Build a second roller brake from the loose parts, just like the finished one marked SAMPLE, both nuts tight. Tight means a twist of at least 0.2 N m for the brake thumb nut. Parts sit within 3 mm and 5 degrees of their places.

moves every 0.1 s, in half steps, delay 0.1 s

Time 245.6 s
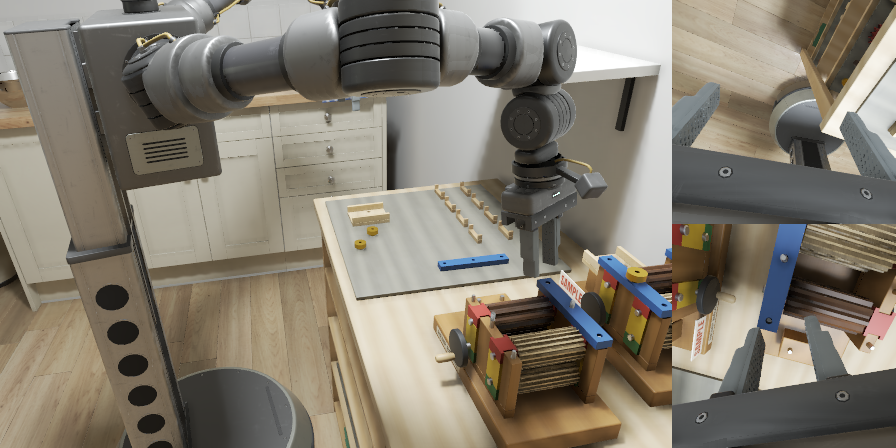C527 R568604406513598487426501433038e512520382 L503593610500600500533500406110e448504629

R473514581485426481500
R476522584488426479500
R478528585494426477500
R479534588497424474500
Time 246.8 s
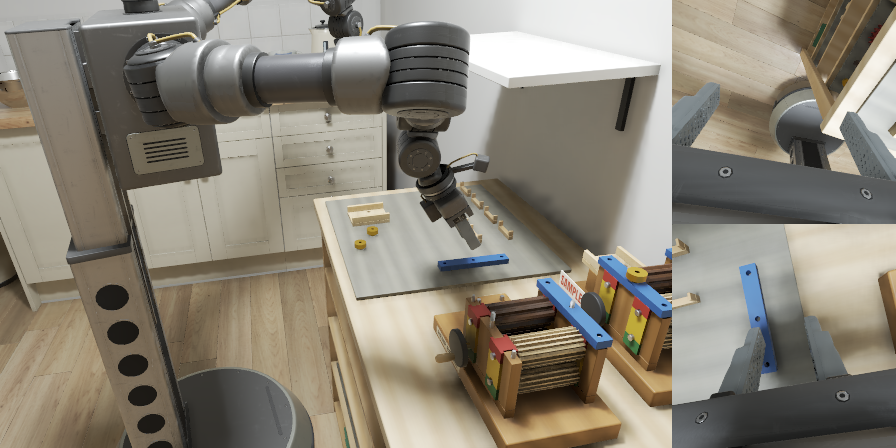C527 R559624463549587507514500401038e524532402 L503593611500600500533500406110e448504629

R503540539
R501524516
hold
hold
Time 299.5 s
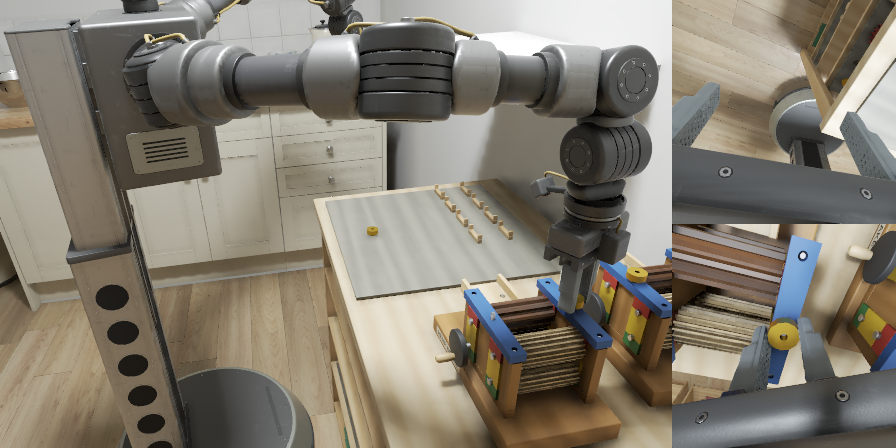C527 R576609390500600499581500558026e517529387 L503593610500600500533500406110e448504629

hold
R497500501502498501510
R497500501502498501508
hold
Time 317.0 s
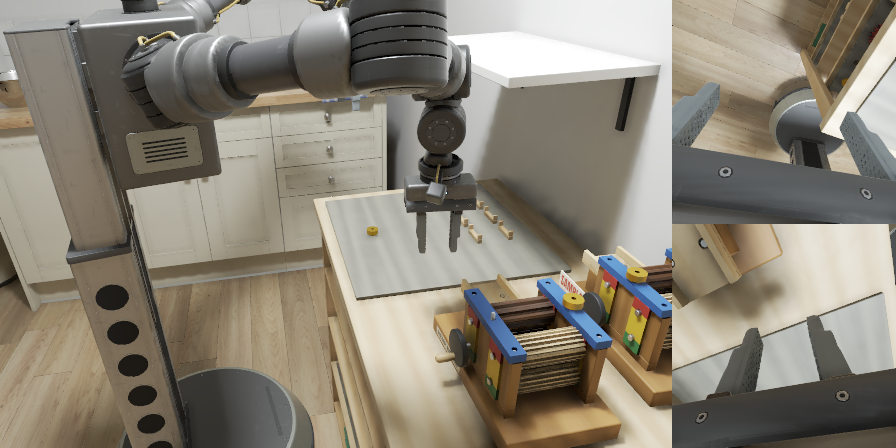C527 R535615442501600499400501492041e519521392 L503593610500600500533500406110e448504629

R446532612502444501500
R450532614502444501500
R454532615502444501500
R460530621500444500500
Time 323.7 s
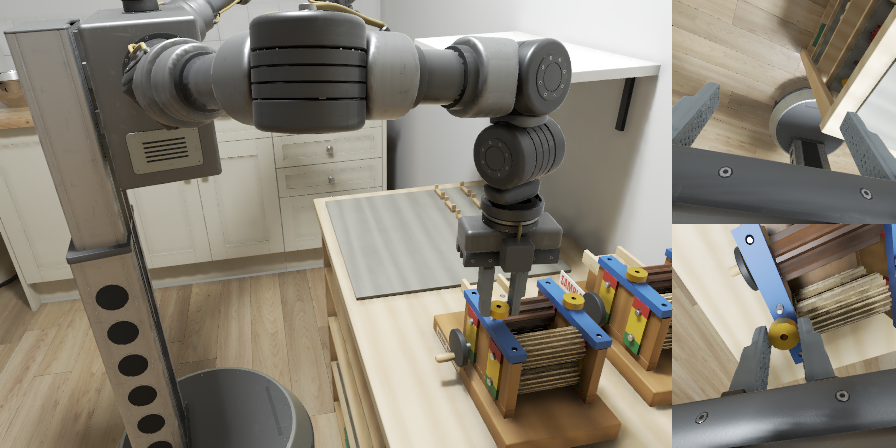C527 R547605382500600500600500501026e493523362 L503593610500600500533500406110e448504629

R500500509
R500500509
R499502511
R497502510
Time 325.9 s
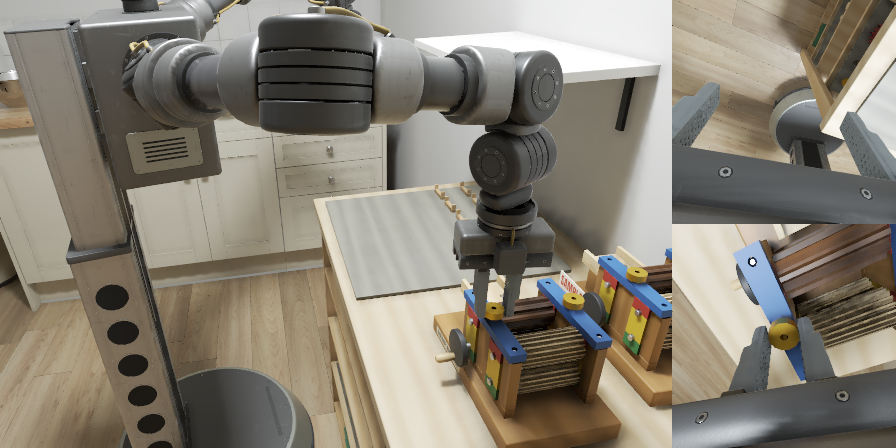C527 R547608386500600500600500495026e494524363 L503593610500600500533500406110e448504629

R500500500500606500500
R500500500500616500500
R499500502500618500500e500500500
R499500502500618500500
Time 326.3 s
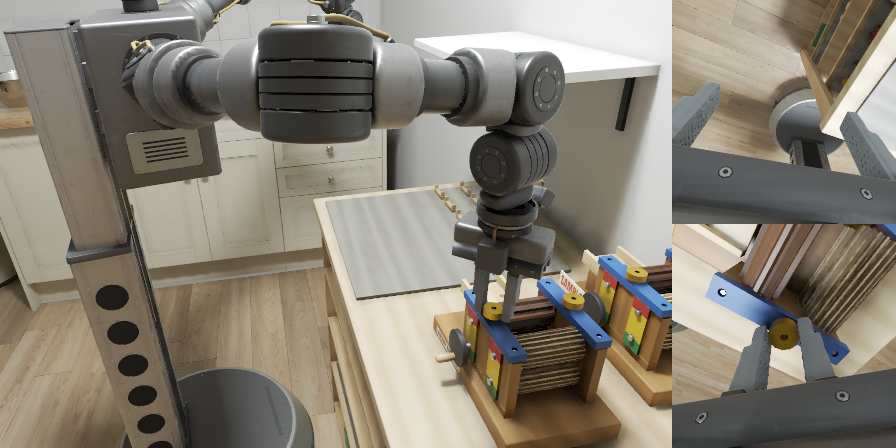C527 R547608386500600500575500434026e494526362 L503593610500600500533500406110e448504629

R499500502500620500500
R499500502500620500500
R499500502500620500500
R499500502500618500500e500502500
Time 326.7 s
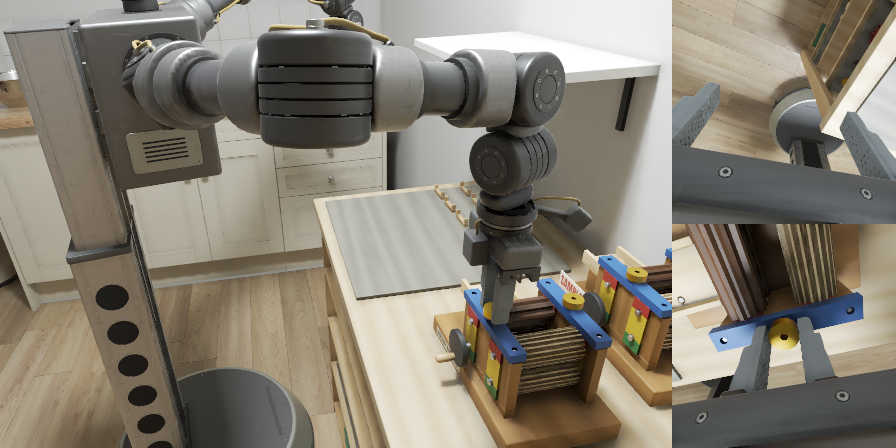C527 R547608386500600500494500400026e494527362 L503593610500600500533500406110e448504629

R499502502500618500500
R499502502500618500500
R499502502500620500500
R499502502500620500500
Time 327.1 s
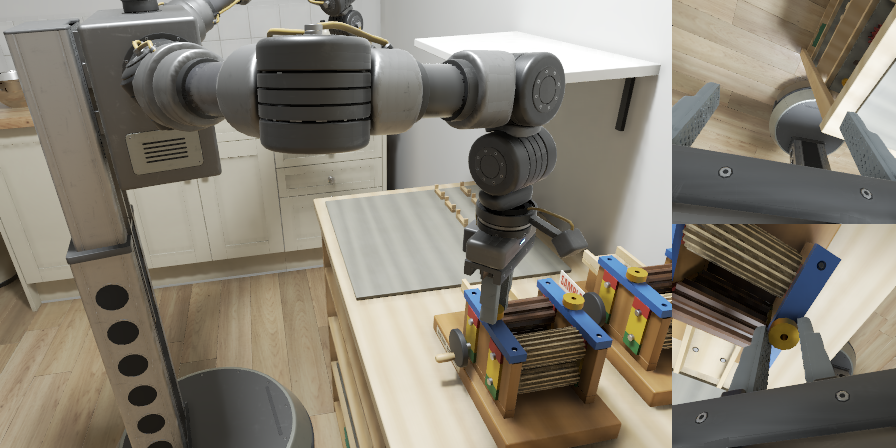C527 R547608386500600500430500428026e494527362 L503593610500600500533500406110e448504629

R499502502500620500500e500500500
R501502503500620500500
R501502503500620500500
R501502503500618500500
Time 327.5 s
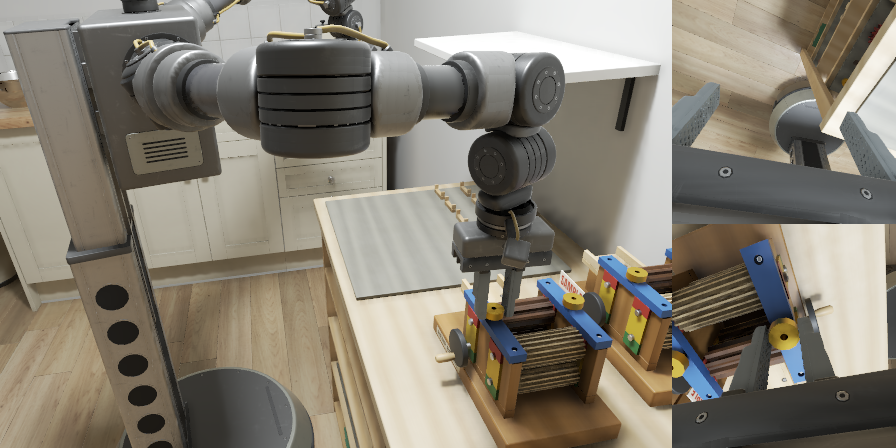C527 R547608386500600500400500502026e494528362 L503593610500600500533500406110e448504629

R501502503501618498500
R501502503501620498500e500502500
R501502503501620498500
R501502503502620501500
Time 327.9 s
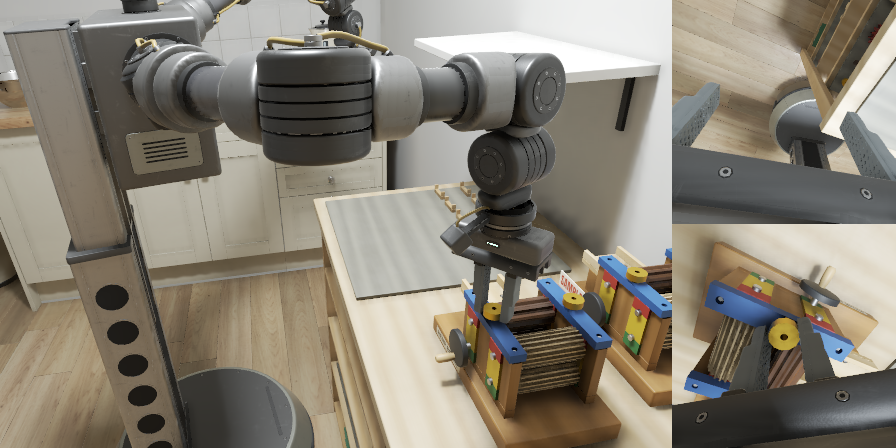C527 R547608386500600499432501574026e494529361 L503593610500600500533500406110e448504629

R501502503502620501500e500498500
R501502503500618500500
R501502503501616498500
R502502501501600498500e498500499
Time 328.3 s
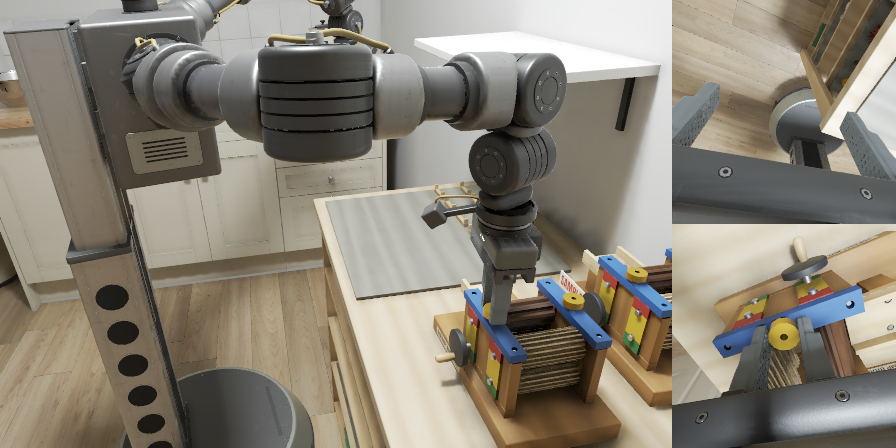C527 R547608386500600499507501600026e494529362 L503593610500600500533500406110e448504629

R502502501501580498500
R502502501500548500500
hold
hold
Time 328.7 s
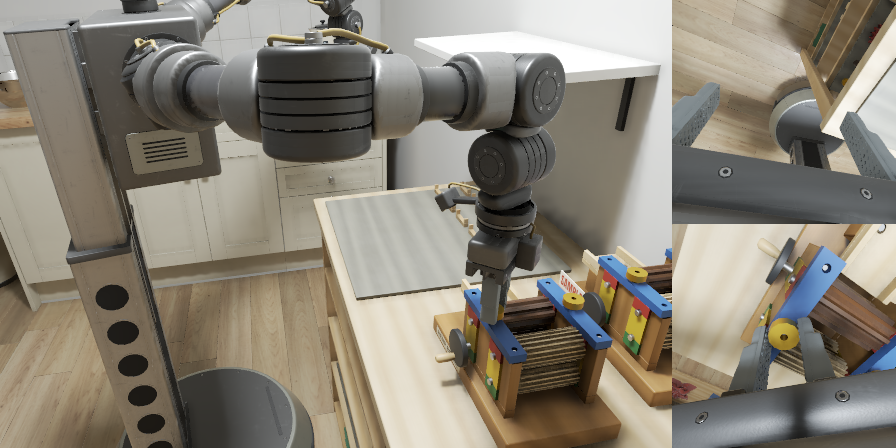C527 R547608386500600499560501580026e494529362 L503593610500600500533500406110e448504629

hold
R500500500500500500500
hold
hold
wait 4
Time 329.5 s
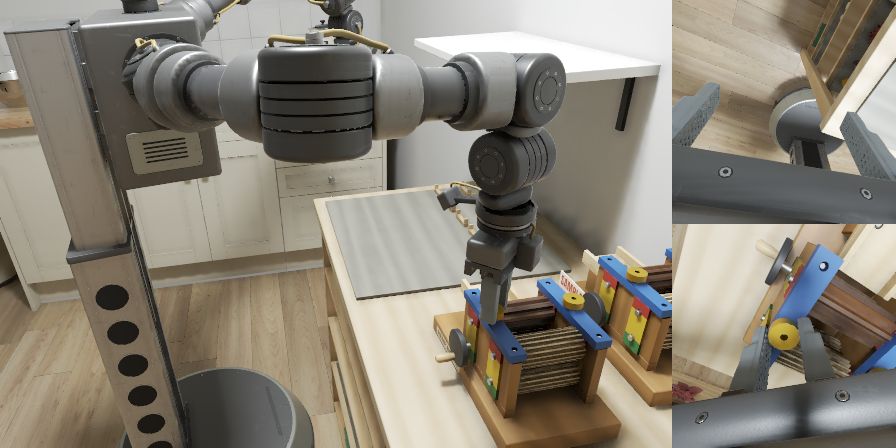C527 R547608386500600499560501580026e494529362 L503593610500600500533500406110e448504629

hold
R500500500500500500510
R500500500500500500508
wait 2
R500500500500494500500
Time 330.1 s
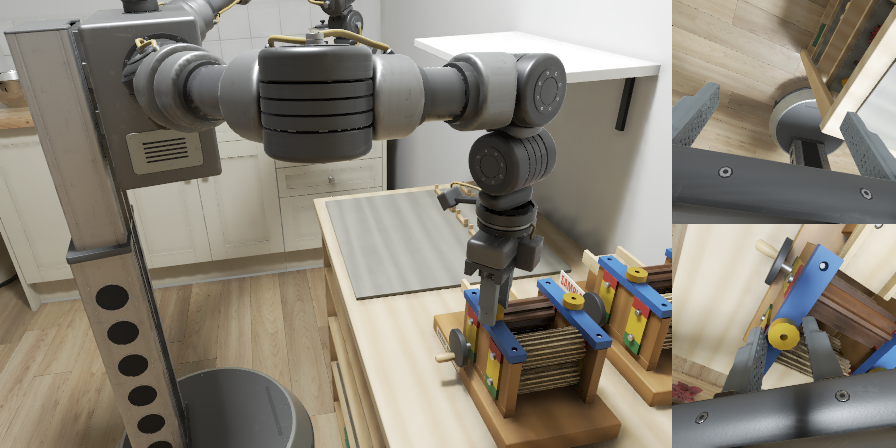C527 R547609386500600499560501580034e494529362 L503593610500600500533500406110e448504629

R500500500500468500500
R499500502500438500500
R499500502500406500500
R500500500500386500500e498494499
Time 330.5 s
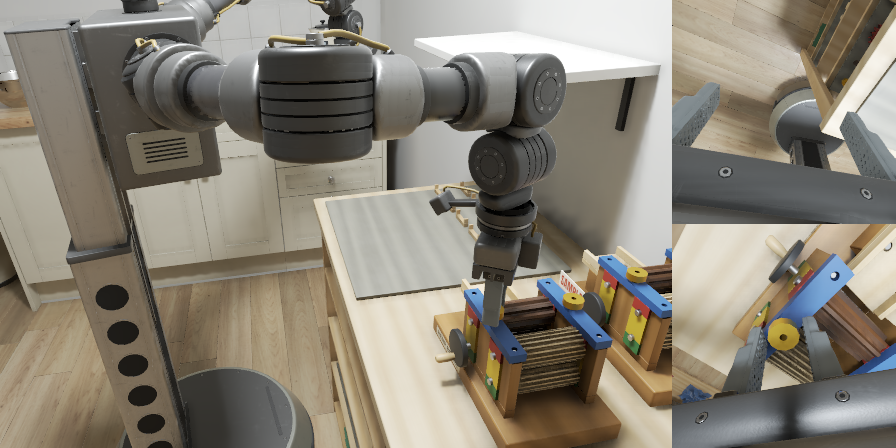C527 R547609386500600499536501593034e494529362 L503593610500600500533500406110e448504629

R500500500500376500500
R500500500500374500500
R500500500500374500500e498496499
R500500500500374500500
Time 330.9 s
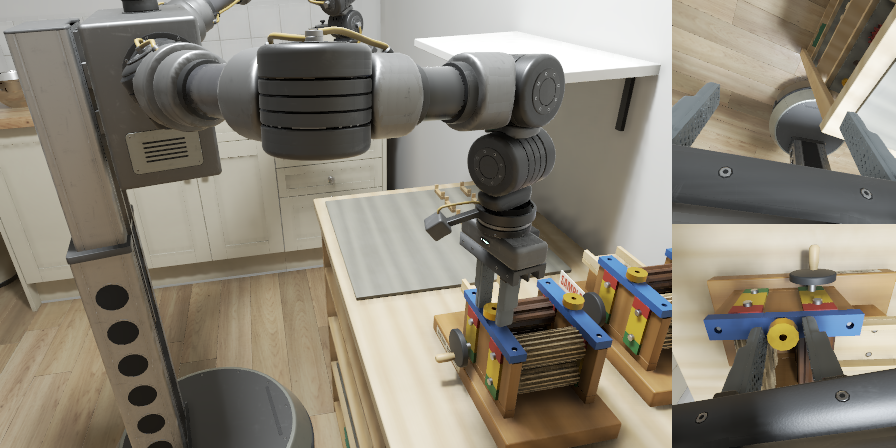C527 R547609386500600500455500589034e494528362 L503593610500600500533500406110e448504629

R500498500500374500500
R500500500500374500500e501490503
R500500500500374500500
R499500502500374500500
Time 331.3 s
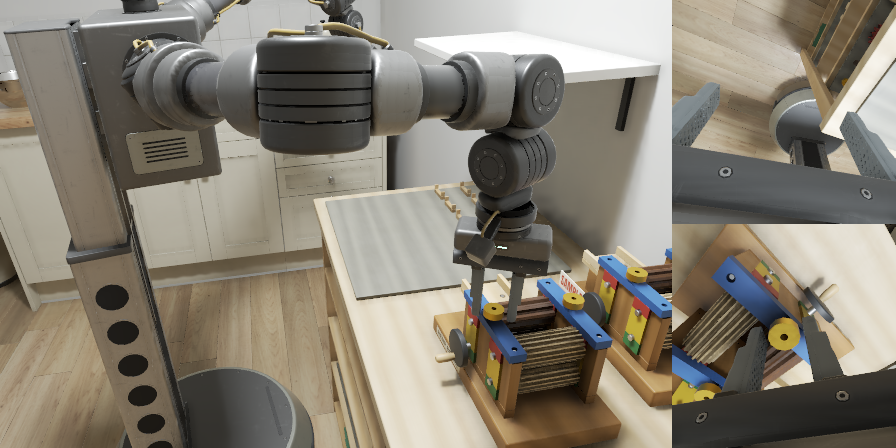C527 R547609386500600500403500525034e494527362 L503593610500600500533500406110e448504629

R499500502500374500500
R500500500500374500500
R501498498498374499500e501490503
R500500500498372499500
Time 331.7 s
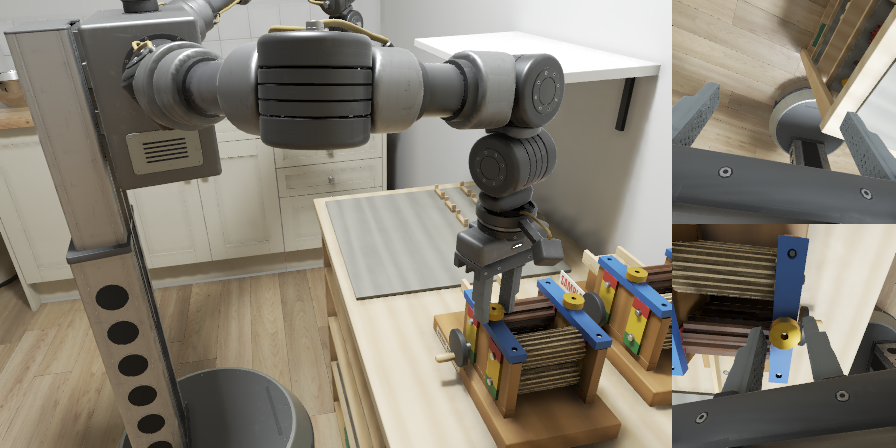C527 R547609386500600500418500443034e494526362 L503593610500600500533500406110e448504629

R499498502500374500500
R497500501500374500500
R500500500500374500500e498494499
R501500498500374500500
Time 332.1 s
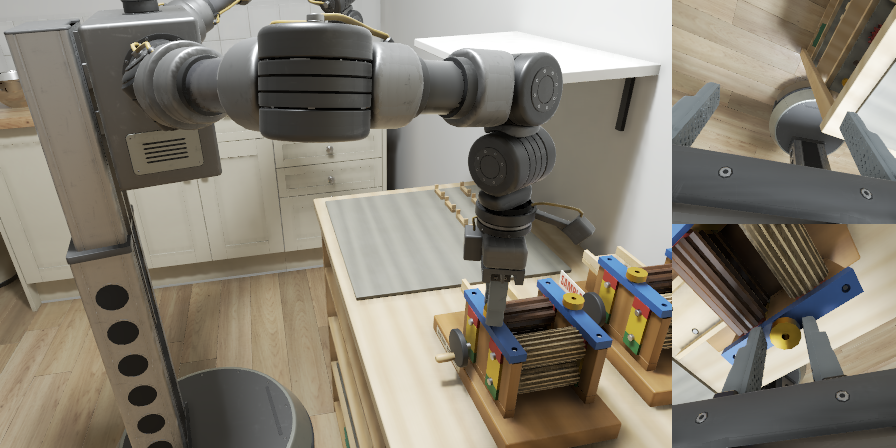C527 R547609386500600500490500401034e494525362 L503593610500600500533500406110e448504629

R500498500500374500500
R498500499500374500500e499490502
R500500500500372500500
R500498500500374500500
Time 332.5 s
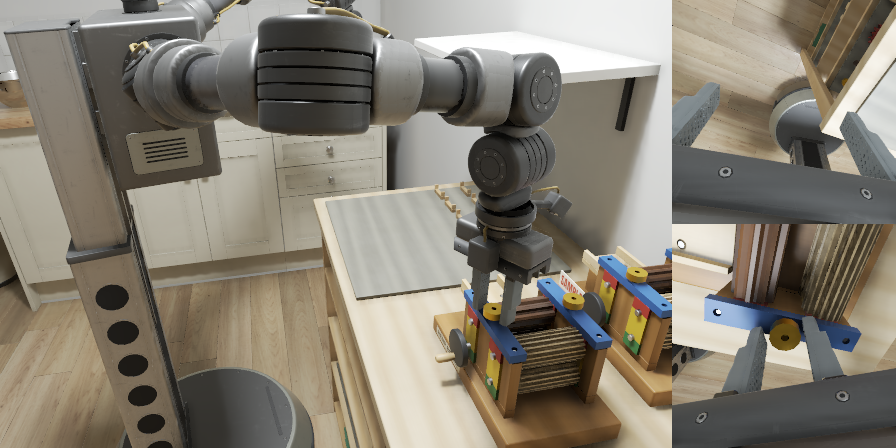C527 R547609386500600500569500428034e494524362 L503593610500600500533500406110e448504629

R500500500500374500500
R500500500500378500500
R500500500500394500500
R500498500500418500466
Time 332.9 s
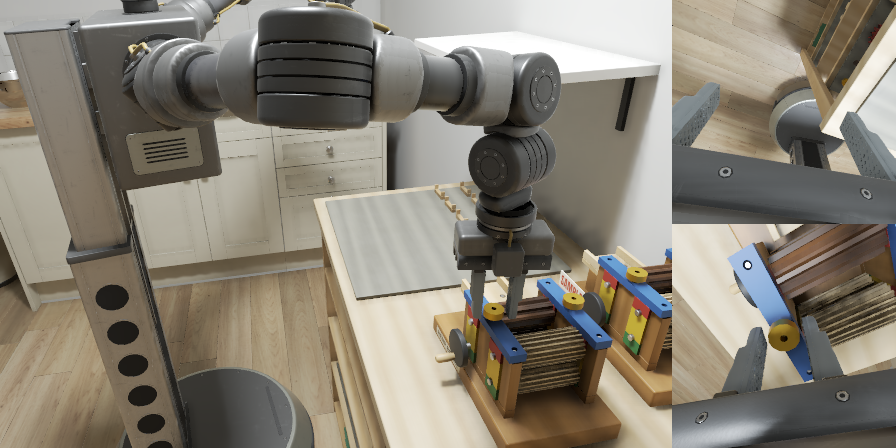C527 R547609386500600500600500503034e494523363 L503593610500600500533500406110e448504629

R500500500500454500500
hold
R500500500
R500500500500508500500
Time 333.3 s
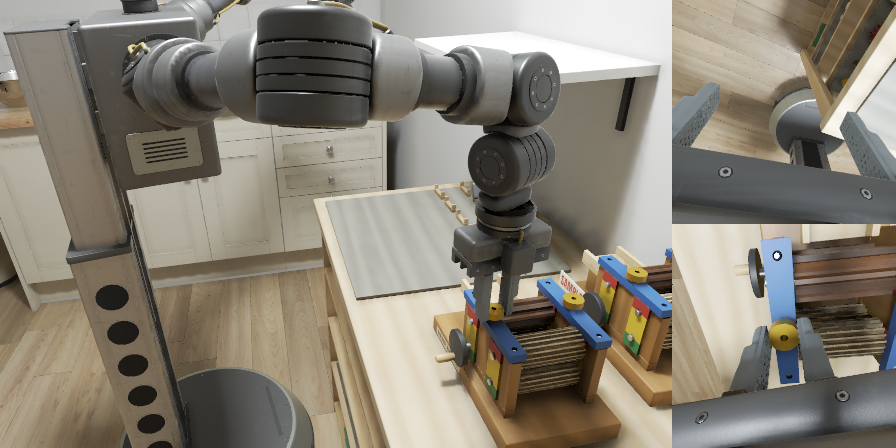C527 R547609386500600500595500531025e494523363 L503593610500600500533500406110e448504629

R500500500500532500500
R500500500500562500500
R500500500500592500500
R500500500500614500500
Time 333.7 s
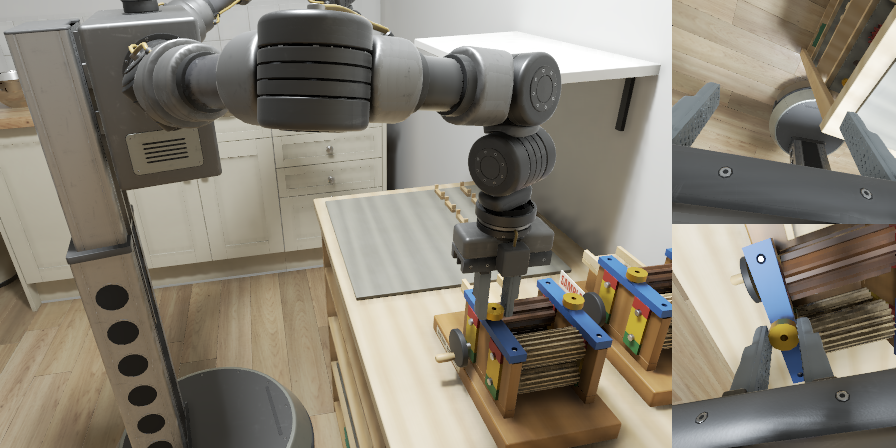C527 R547609386500600500600500494024e494524362 L503593610500600500533500406110e448504629

R500500500500624500500
R500500500500628500500
R500500500500626500500e502502501
R500500500500628500500
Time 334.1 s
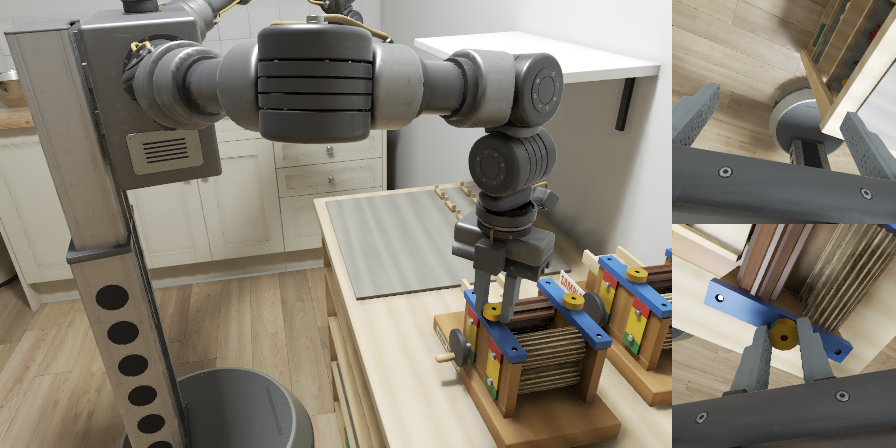C527 R547609386500600500569500428024e494525362 L503593610500600500533500406110e448504629

R499500502500626500500
R499500502500626500500
R499500502500626500500e500500500
R499500502500628500500
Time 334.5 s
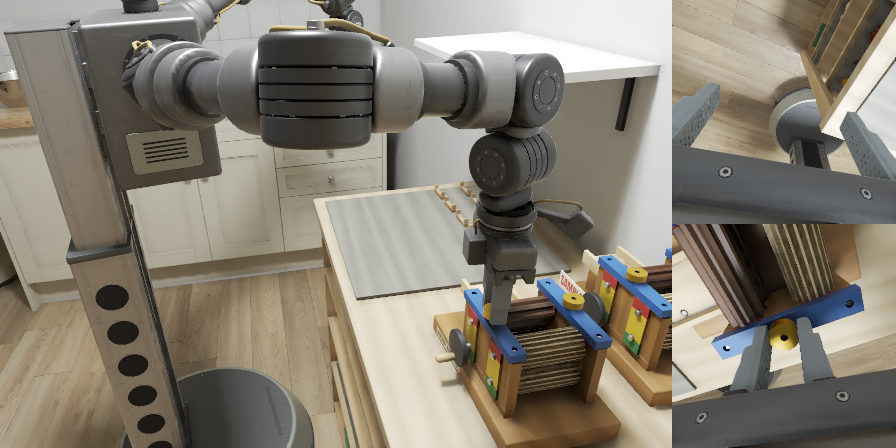C527 R547609386500600500491500400024e494526362 L503593610500600500533500406110e448504629

R499500502500626500500
R499500502500626500500
R499500502501626498500
R499500502501626498500e500502500
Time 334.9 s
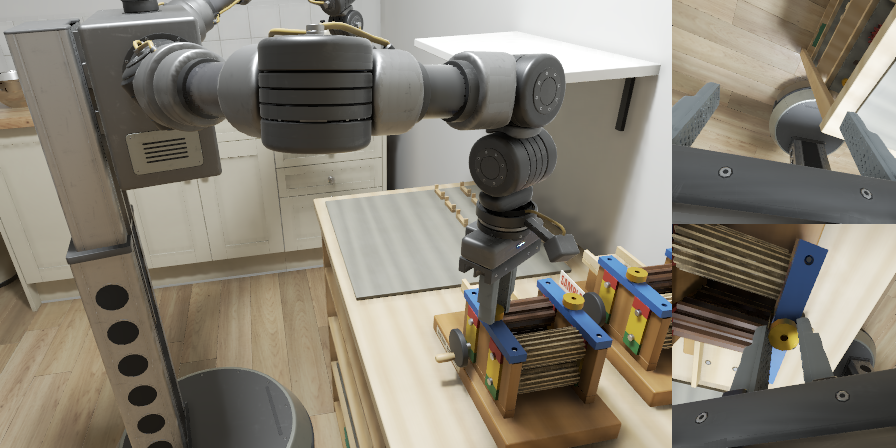C527 R547609386500600500412500452024e494528362 L503593610500600500533500406110e448504629

R499500502500624500500
R501500503500628500500
R501500503500628500500
R501500503501628498500
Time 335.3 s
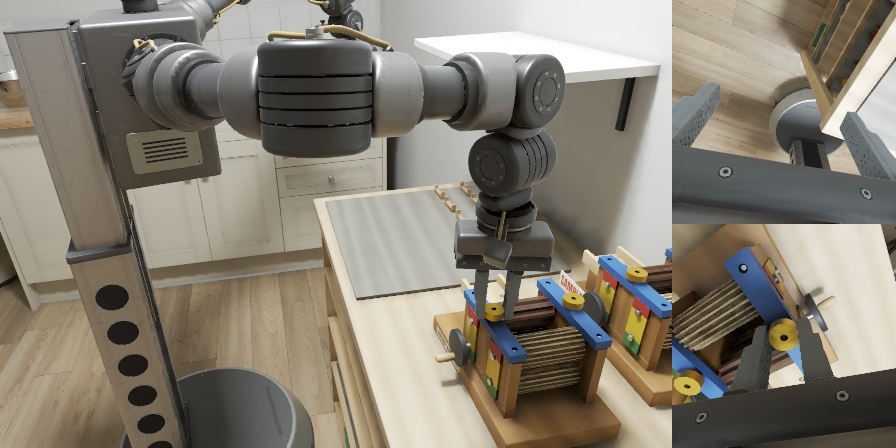C527 R547609385500600500403500525024e494528362 L503593610500600500533500406110e448504629

R501500503501626498500e500504500
R501500503500626500500
R501500503500626500500
R501500503500626500500e500500500
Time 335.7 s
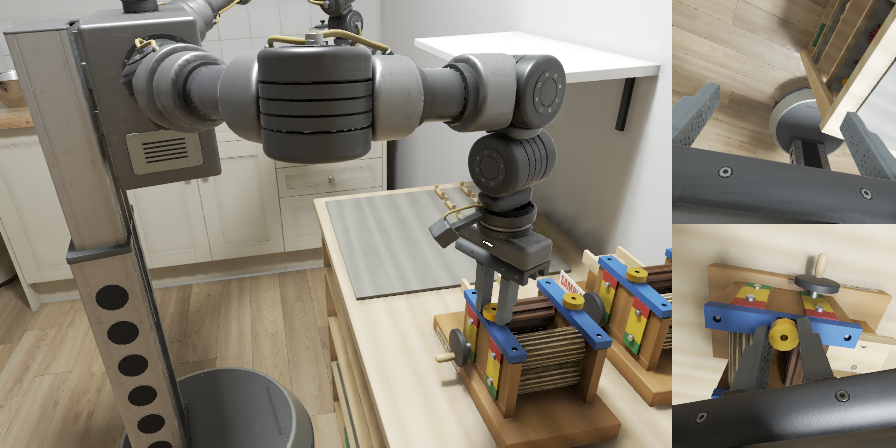C527 R547609386500600500455500590024e494529362 L503593610500600500533500406110e448504629

R502500501500628500500
R502500501500622500500
R502500501500606500500e500498500
R502500501500582500500
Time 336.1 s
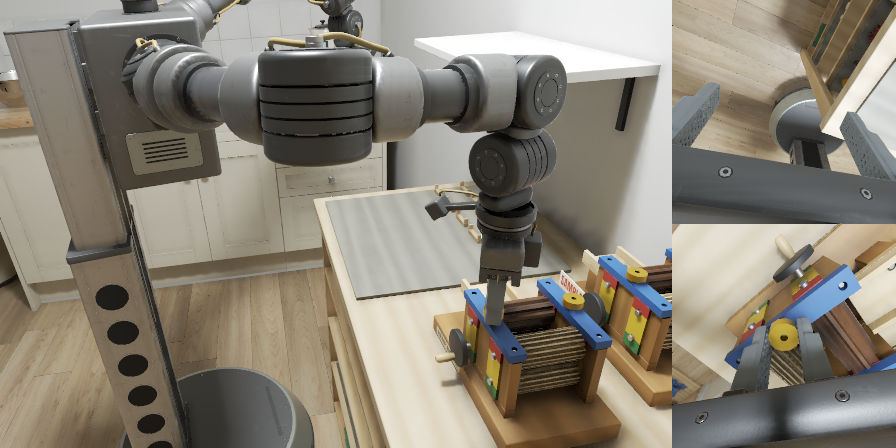C527 R547609386499600500537500593024e494530362 L503593610500600500533500406110e448504629

R502500501500546500500
hold
hold
R502500501500500500510
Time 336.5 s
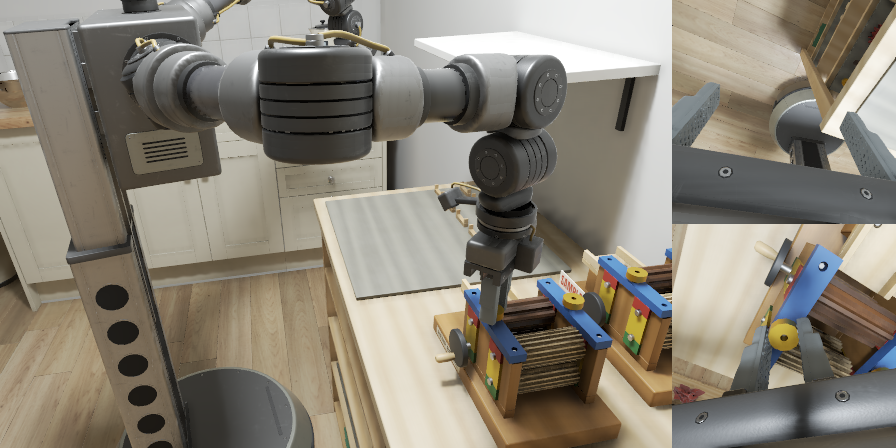C527 R547609386499600500562500579024e494529362 L503593610500600500533500406110e448504629

hold
hold
hold
R498500499
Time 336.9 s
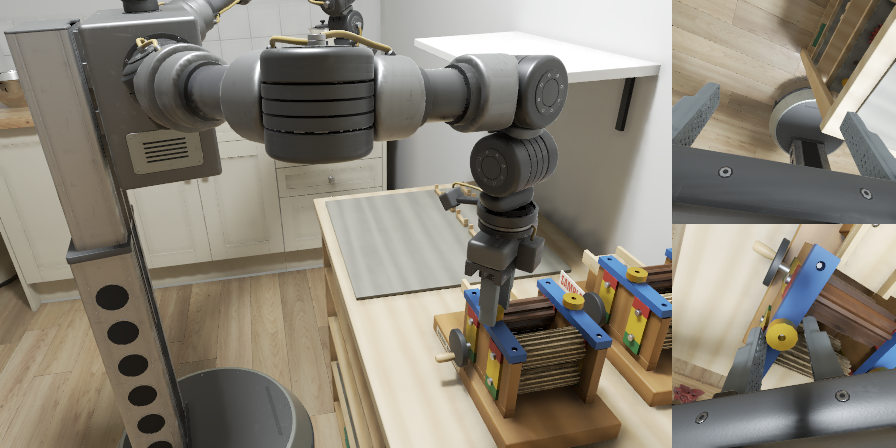C527 R548609386499600500562500579034e494529362 L503593610500600500533500406110e448504629

R498500499500482500500
R498500499500454500500
R500500500500420500500
R500500500500394500500
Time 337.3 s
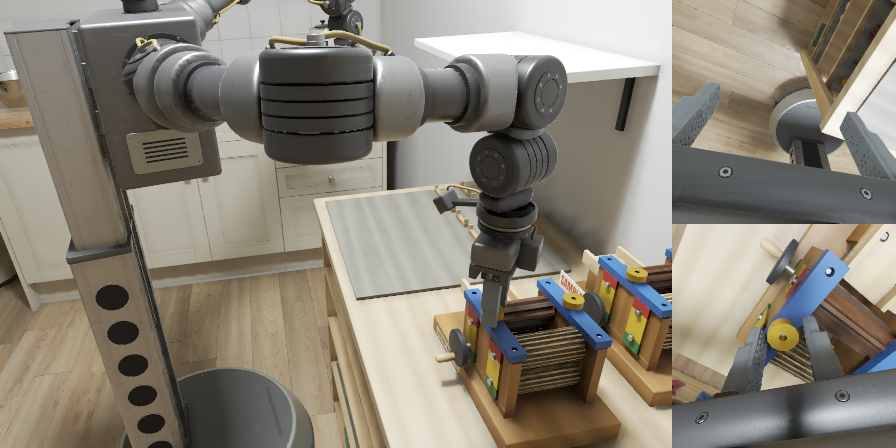C527 R547609386499600500538500593034e494529362 L503593610500600500533500406110e448504629

R500500500500380500500e498494499
R500500500500376500500
R500498500501374498500
R500500500500374500500e498494499
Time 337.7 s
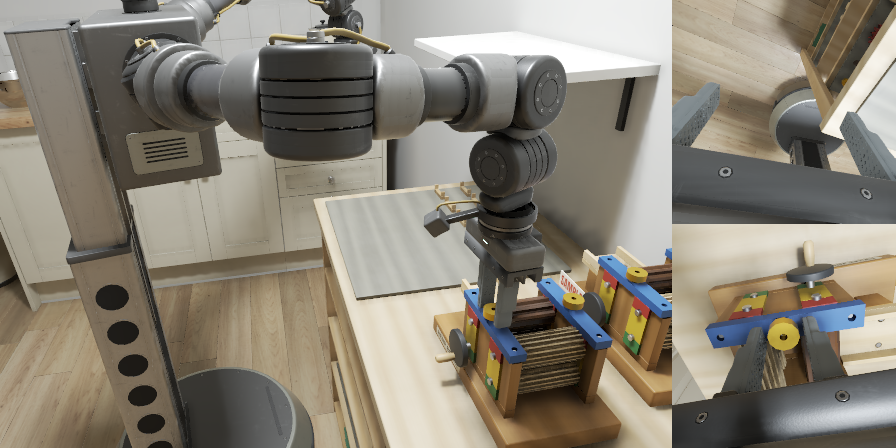C527 R547609386500600500457500590034e494529362 L503593610500600500533500406110e448504629

R500500500500374500500
R499500502500372500500
R499500502500374500500e498496499
R500500500500374500500
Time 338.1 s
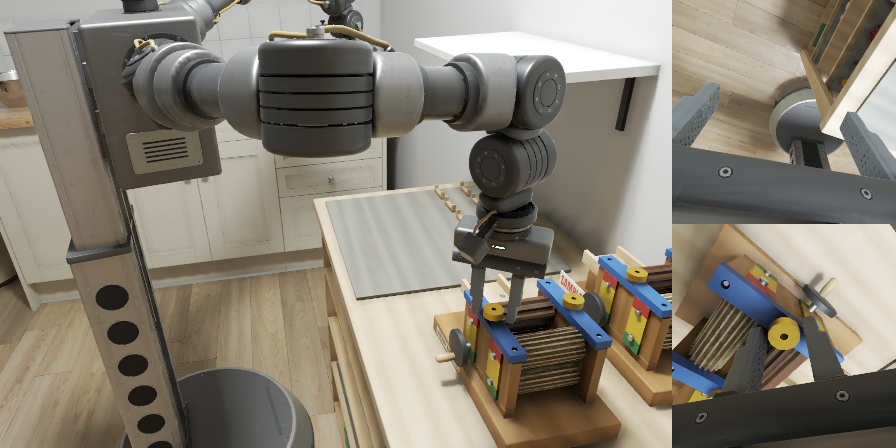C527 R547609386500600500407500536034e494528362 L503593610500600500533500406110e448504629

R500498500500374500500
R500498500500372500500e496492498
R500500500501374498500
R500500500501374498500
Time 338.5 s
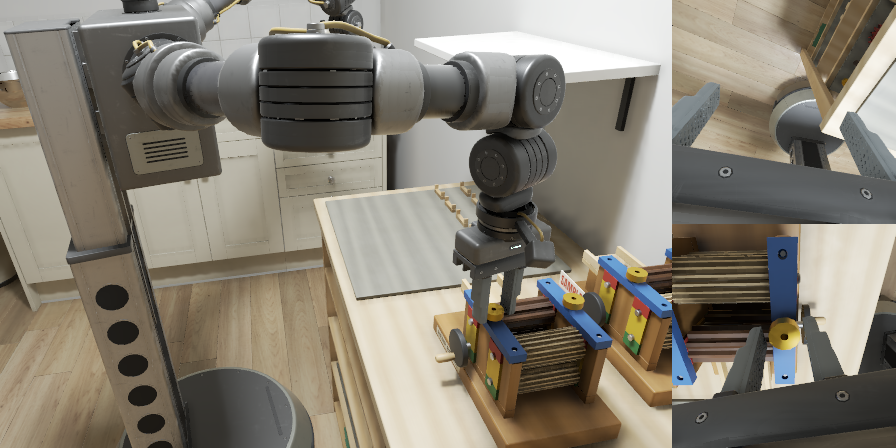C527 R547609386500600500412500452034e494527362 L503593610500600500533500406110e448504629

R500500500500376500500e501490503
R500500500498374499500
R500498500498374499500
R497500501500372500500
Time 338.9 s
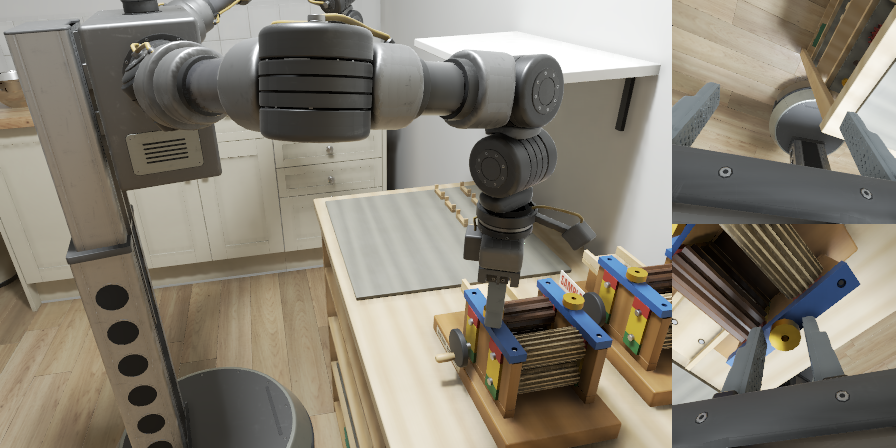C527 R547609386500600500489500401034e494525362 L503593610500600500533500406110e448504629

R500500500500374500500
R500500500500374500500e501490503
R500498500500374500500
R500498500500374500500
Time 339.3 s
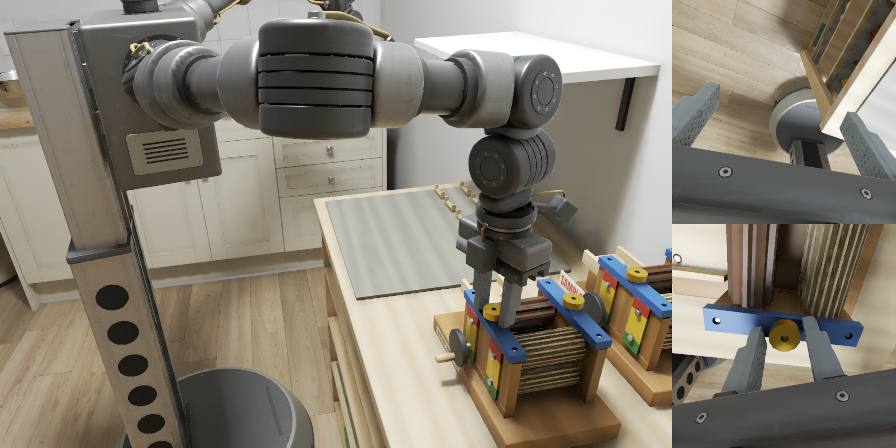C527 R547609386500600500568500427034e494524363 L503593610500600500533500406110e448504629

R500500500500374500500
R500500500500372500500e501488503
R500500500500386500500
R500500500500406500466
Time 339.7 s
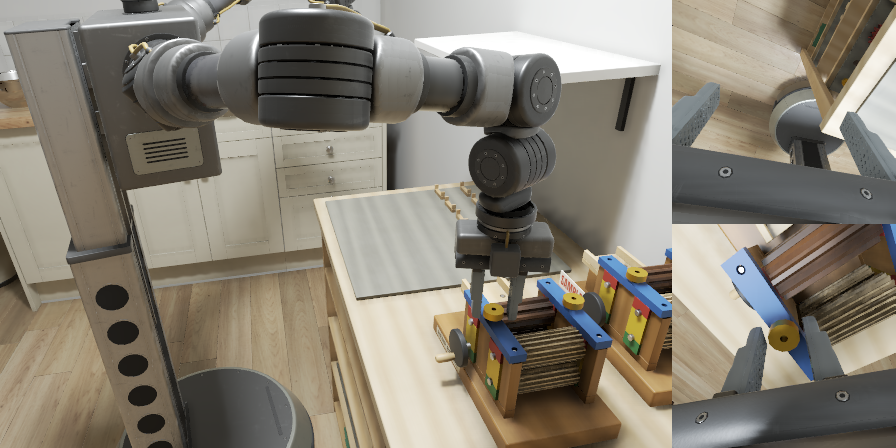C527 R547609386500600500600500502034e494522363 L503593610500600500533500406110e448504629

R498500499500436500500
R500498500500468500500
hold
hold
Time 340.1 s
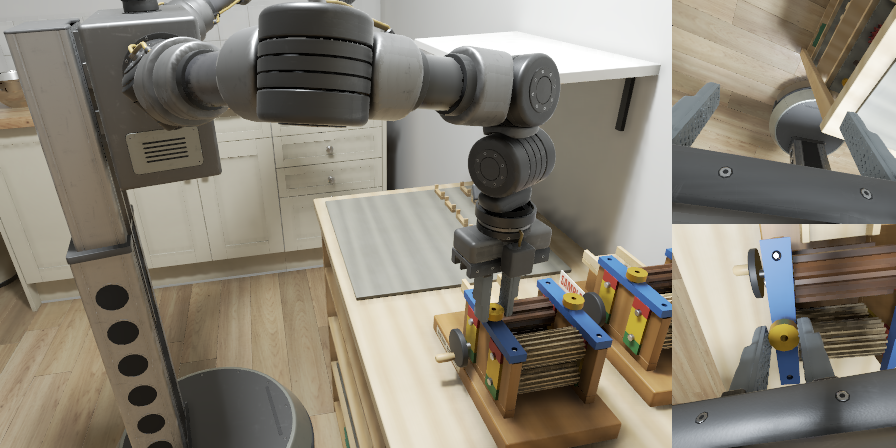C527 R547609386500600500595500531025e494522363 L503593610500600500533500406110e448504629

R500500500500520500500
R500500500500548500500
R500500500500580500500
R500500500500604500500e500502500
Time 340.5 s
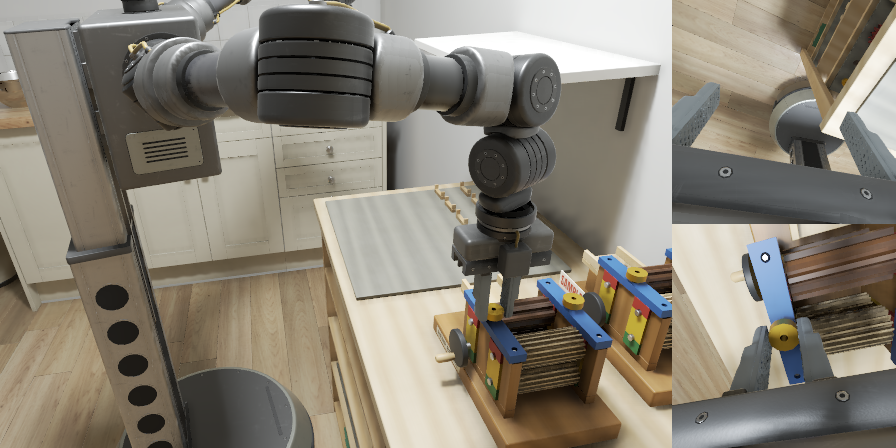C527 R547609386500600500599500510025e494522363 L503593610500600500533500406110e448504629

R500500500500620500500
R500500500500626500500
R500500500500626500500
R500500500500626500500e497506496
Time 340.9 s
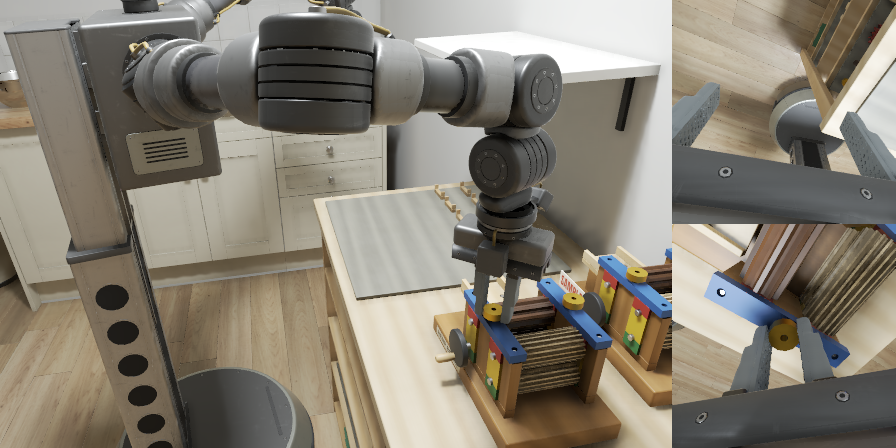C527 R547609386500600500569500428024e494524362 L503593610500600500533500406110e448504629

R499500502500626500500
R499500502500626500500
R499500502500626500500e497506496
R499500502500626500500
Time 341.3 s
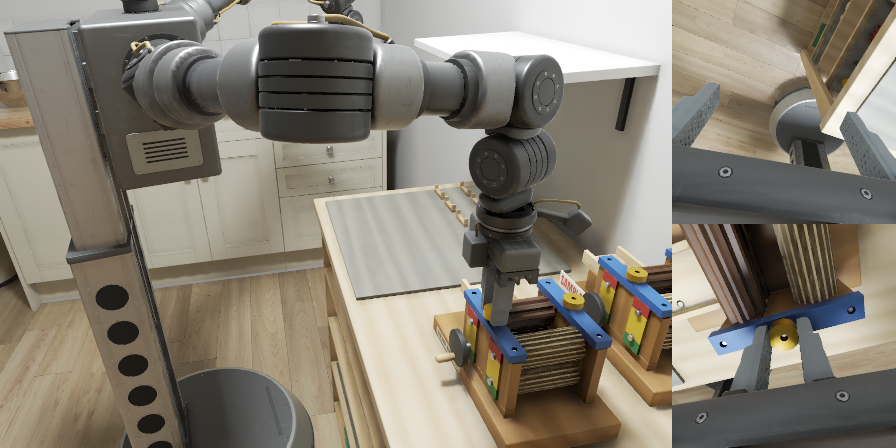C527 R547609386500600500500500400024e494525362 L503593610500600500533500406110e448504629

R499500502500626500500
R499500502500628500500e500502500
R499500502500626500500
R499500502500626500500
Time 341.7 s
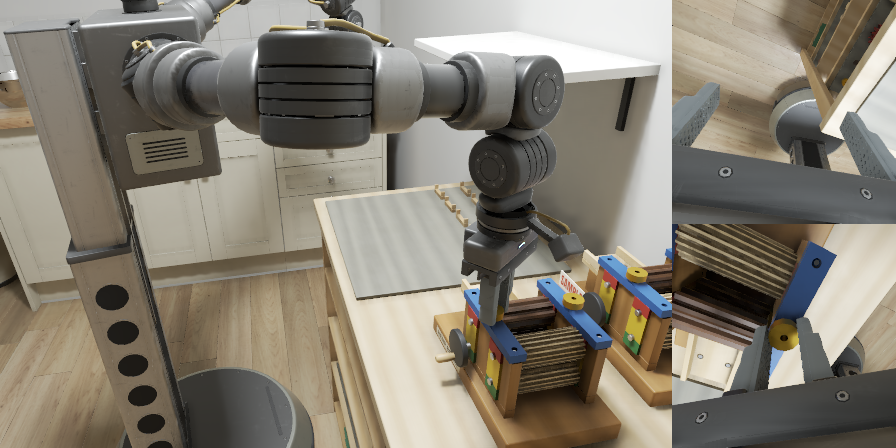C527 R547609386500600500424500435024e494526362 L503593610500600500533500406110e448504629

R499500502500626500500
R499500502500628500500
R501500503500626500500e500500500
R501500503500628500500
